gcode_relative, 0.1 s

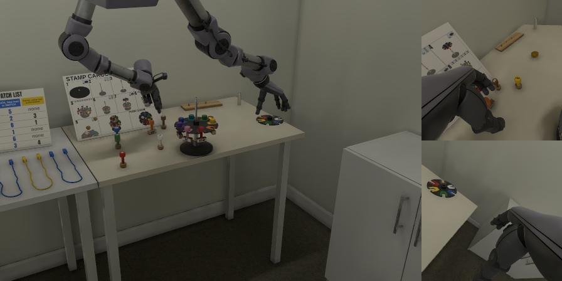R 604 16 991, 0 0 -100, 100 0 0, 96, tips 15 -12 123, 26 105 124, 5 106 125, -16 106 122, -40 102 103. L 259 367 943, 17 -18 -97, -37 -92 11, 59, tips 15 -12 124, 24 -86 125, 5 -86 125, -11 -40 66, -27 -38 59. Base. Camera -456 -1344 1608, 46 79 -41, 87 -49 1

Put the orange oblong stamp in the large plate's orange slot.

T2 G91 G1 X-3.4 Y14.6 Z-5.7 A1.9 B1.8 C2.3 S39.7
T2 M100 (thumb) 0.3 -2.3 0.1
T2 M100 (index) -0.3 2.9 0.2
T2 M100 (middle) 0.0 4.4 0.0
